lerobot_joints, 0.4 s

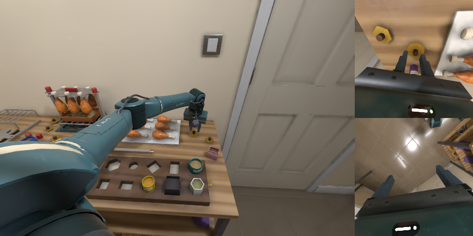R joints 143 81 -111 111 -70 116 -146, 330 -399 330, 0 0 -100, 0 100 0, 110. L joints 77 30 -83 48 -104 75 -145, 643 305 47, 16 4 -99, -28 96 0, 32. Torso joints 337. Base. Head 34 34. Camera 102 50 523, 68 46 -57, 56 -83 0
{"right_j1.pos": 142.9, "right_j2.pos": 80.8, "right_j3.pos": -111.3, "right_j4.pos": 111.4, "right_j5.pos": -70.0, "right_j6.pos": 115.6, "right_j7.pos": -146.3, "right_grip.pos": 100, "left_j1.pos": 76.9, "left_j2.pos": 30.3, "left_j3.pos": -82.7, "left_j4.pos": 48.3, "left_j5.pos": -104.2, "left_j6.pos": 75.0, "left_j7.pos": -145.0, "left_grip.pos": 29, "t1.pos": 337.4, "forward.pos": 0.0, "left.pos": 0.0, "turn_left.pos": 0.0, "pan.pos": 34.3, "tilt.pos": 34.5}

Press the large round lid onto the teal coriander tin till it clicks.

{"right_j1.pos": 142.9, "right_j2.pos": 80.8, "right_j3.pos": -111.3, "right_j4.pos": 111.5, "right_j5.pos": -70.0, "right_j6.pos": 115.6, "right_j7.pos": -146.3, "right_grip.pos": 100, "left_j1.pos": 75.1, "left_j2.pos": 29.5, "left_j3.pos": -82.9, "left_j4.pos": 45.8, "left_j5.pos": -104.2, "left_j6.pos": 72.7, "left_j7.pos": -146.5, "left_grip.pos": 29, "t1.pos": 337.4, "forward.pos": 0.0, "left.pos": 0.0, "turn_left.pos": 0.0, "pan.pos": 34.3, "tilt.pos": 34.5}
